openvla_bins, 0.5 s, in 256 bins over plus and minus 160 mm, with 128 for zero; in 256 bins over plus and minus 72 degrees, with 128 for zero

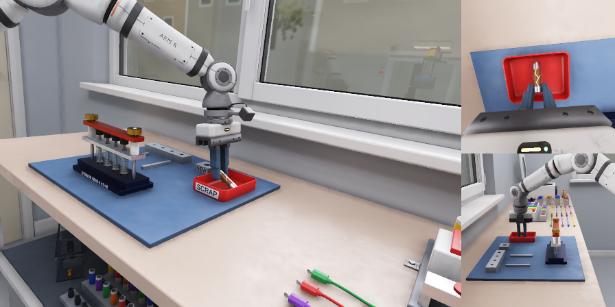R -26 47 729, 1 98 18, -62 15 -77, 17. Base. Camera 284, 10 -96 -26

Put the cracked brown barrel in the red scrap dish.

125 138 133 135 126 136 31 128 128 128
